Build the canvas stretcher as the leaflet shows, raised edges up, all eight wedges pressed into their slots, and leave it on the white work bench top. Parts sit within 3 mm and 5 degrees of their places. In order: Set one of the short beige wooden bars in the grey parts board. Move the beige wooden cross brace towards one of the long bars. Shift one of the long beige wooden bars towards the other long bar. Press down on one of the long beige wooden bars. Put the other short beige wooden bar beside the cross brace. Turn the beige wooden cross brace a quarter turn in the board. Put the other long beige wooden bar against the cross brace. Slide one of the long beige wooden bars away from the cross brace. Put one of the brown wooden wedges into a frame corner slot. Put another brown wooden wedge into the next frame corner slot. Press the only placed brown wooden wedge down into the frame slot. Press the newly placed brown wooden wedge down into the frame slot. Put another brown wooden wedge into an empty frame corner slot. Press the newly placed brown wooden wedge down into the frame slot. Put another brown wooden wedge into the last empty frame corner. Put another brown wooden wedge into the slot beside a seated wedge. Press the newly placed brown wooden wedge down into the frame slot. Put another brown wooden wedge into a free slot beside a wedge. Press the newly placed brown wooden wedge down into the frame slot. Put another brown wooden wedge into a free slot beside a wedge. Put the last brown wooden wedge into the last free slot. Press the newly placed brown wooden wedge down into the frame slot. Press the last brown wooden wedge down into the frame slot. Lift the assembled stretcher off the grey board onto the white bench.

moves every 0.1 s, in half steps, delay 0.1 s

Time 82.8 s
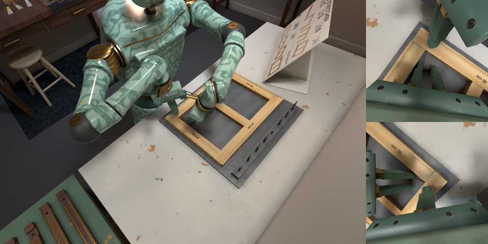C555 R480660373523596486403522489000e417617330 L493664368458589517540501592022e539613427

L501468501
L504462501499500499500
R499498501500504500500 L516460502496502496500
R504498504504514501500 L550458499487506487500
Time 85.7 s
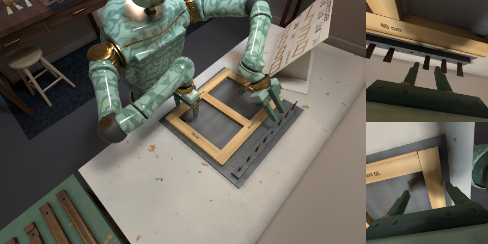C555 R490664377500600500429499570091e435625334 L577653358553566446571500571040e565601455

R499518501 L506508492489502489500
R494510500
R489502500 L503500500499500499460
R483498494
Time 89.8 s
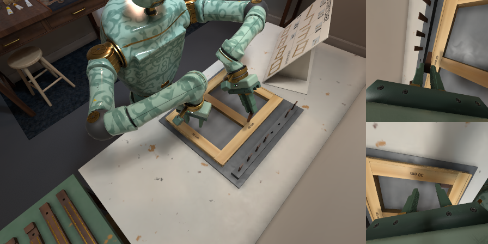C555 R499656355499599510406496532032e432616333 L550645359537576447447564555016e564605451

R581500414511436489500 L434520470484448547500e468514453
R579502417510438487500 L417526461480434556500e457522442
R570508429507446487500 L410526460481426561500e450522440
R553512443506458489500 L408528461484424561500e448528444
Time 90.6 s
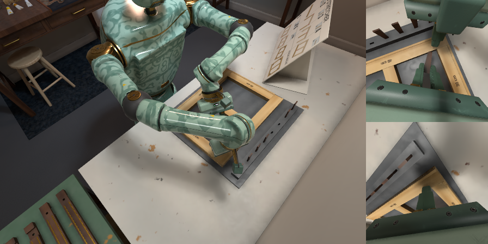C555 R524659329501597524406509467000e458611344 L520655346519588456404508473016e546614432

R500498500500500500500 L489536497
L496524501e500508500
L499510501500500500500
hold
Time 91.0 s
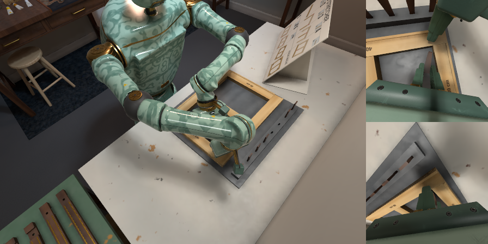C555 R524660328501597524406509466000e458612345 L517663344516589457407499463016e544619430

hold
hold
L501498501
hold
hold
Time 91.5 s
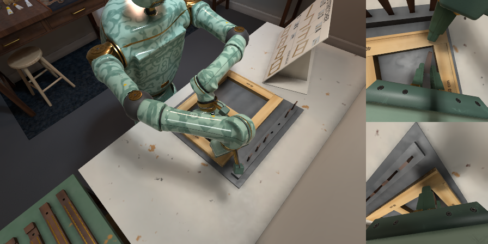C555 R524660328501597524406509466000e458612345 L517663344516589457407499463016e544619430

hold
R503506503 L503506500500496500500
R504512504501500499500 L507512501500494500500
R504514504 L506512500
R501508501 L503506500
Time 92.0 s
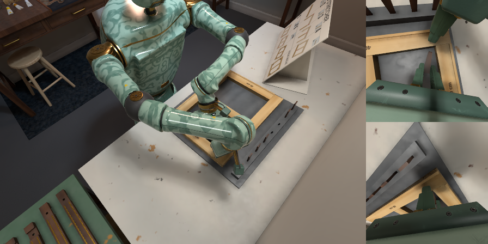C555 R525662329501597524406509467000e458613345 L518665344517589458408499461016e544620430

R499504501 L501502499
L501500496
L501496496
L501492496
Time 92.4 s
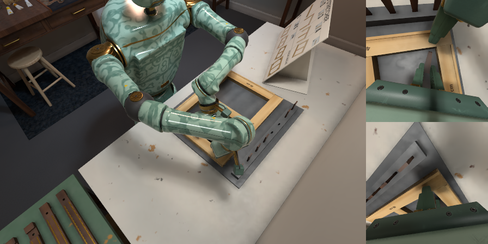C555 R525662329501597524406510466000e458613345 L518666343517589458408499461016e544620430

L503494497
L504498496
L506498494
L506498492
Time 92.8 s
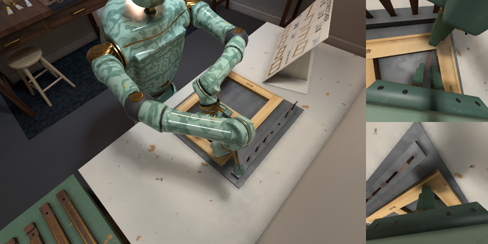C555 R525662329501597524406510466000e458613345 L519665342517589458408499461016e543620429

L506498492
L506500492
hold
L503498497
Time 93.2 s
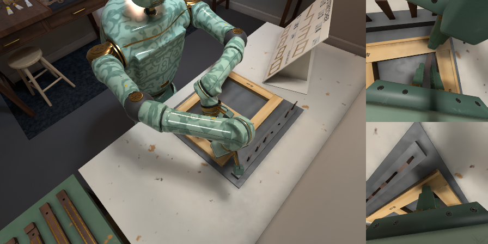C555 R525662329501597524406510466000e458613345 L520665341517589458408499461016e542620429

hold
hold
hold
L494498508
L487498515
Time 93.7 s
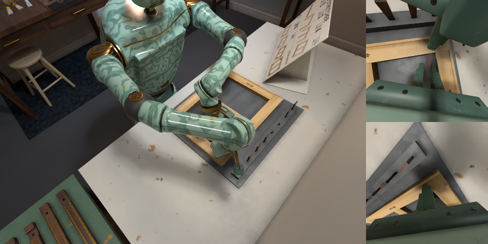C555 R525662329501597524406510466000e458613345 L520665340517589458408499461016e542620428

L487496518499500499500
L493494513
L496490510500502500500
L497490508
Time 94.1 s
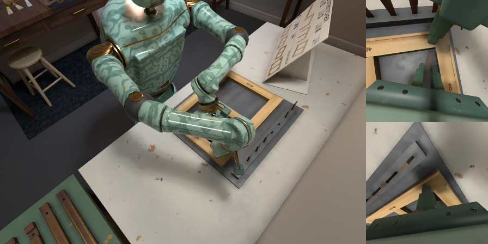C555 R525662329501597524406510466000e458613345 L518664343518589457408499461016e544619430

hold
hold
L500498500
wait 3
L497510500500500497500
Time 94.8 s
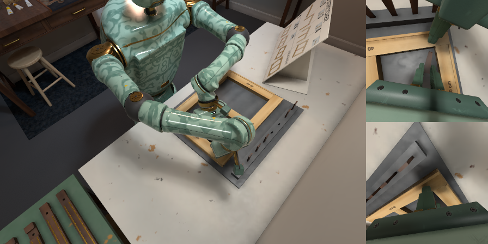C555 R525662329501597524406510466000e458613345 L518663344517589457408499461016e545619430

L496518501501502499500
L496518501
L499510501
hold
